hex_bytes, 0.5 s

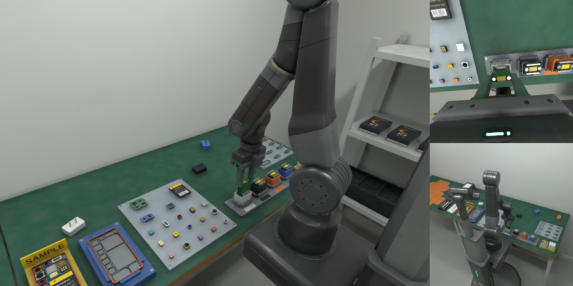R 134 538 731, 0 100 0, 75 0 66, 44. Base. Camera 643, 3 48 87, 100 -6 0

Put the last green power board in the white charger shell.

806802983800800800B1D800800800
